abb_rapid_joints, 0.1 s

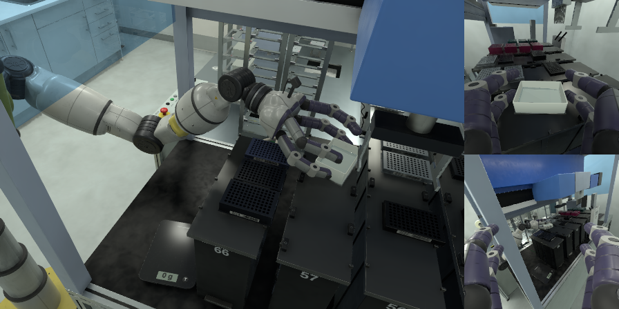R joints 72 59 -11 129 -89 65 -55, 567 -275 650, 68 73 -7, 71 -68 -18, 202, tips 29 -117 235, 29 116 235, -29 116 235, -29 -116 235. L joints 63 11 -11 76 -150 59 -96, 1140 290 391, 93 -31 -20, -32 -95 0, 109, tips 29 69 235, 29 -66 234, -29 -76 234, -29 72 235. Torso joints 616. Camera 1040 -391 902, -20 73 -66, 95 30 5
T_ROB_R: MoveAbsJ [72.2,58.6,-11.4,128.7,-89.3,64.7,-54.6], vmax, fine, tool0;
T_ROB_R: g_MoveTo 201.7;
T_ROB_R: Set_thumb [29.5,-116.6,234.7];
T_ROB_R: Set_index [29.5,116.4,234.7];
T_ROB_R: Set_middle [-29.5,116.4,234.7];
T_ROB_R: Set_ring [-29.5,-116.4,234.7];
T_ROB_L: MoveAbsJ [63.0,11.2,-10.8,76.2,-149.9,58.7,-95.8], vmax, fine, tool0;
T_ROB_L: g_MoveTo 108.8;
T_ROB_L: Set_thumb [29.5,68.7,234.6];
T_ROB_L: Set_index [29.5,-65.6,234.5];
T_ROB_L: Set_middle [-29.5,-76.4,234.4];
T_ROB_L: Set_ring [-29.5,71.7,234.6];
Set_torso [615.8];

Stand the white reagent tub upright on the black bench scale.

T_ROB_L: g_MoveTo 104.6;
T_ROB_L: Set_thumb [29.5,65.8,234.6];
T_ROB_L: Set_index [29.5,-63.7,234.4];
T_ROB_L: Set_middle [-29.5,-75.6,234.5];
T_ROB_L: Set_ring [-29.5,72.3,234.5];
